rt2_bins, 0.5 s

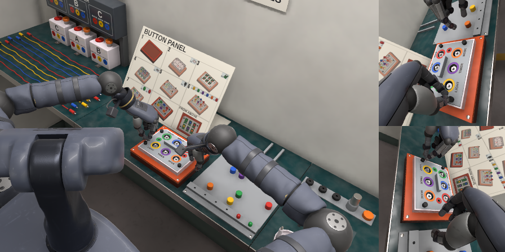R 519 17 941, 1 1 -100, 62 79 2, 15, tips 15 26 124, 15 68 126, 7 44 74, -10 40 66, -21 39 59. L 540 210 928, 0 0 -100, -53 85 0, 0, tips 14 -42 124, 17 -53 126, 6 -43 69, -10 -41 61, -21 -40 55. Camera -136 -293 1724, 67 34 -66, 51 -86 6

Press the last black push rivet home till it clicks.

0 120 41 119 127 129 147 216 128 128 128 128 128 128 128 128 128 128 128 128 128 128 128 128 127 128 128 128 128 255 128 128 128 128 128 128 128 128 128 128 128 128 128 128 128
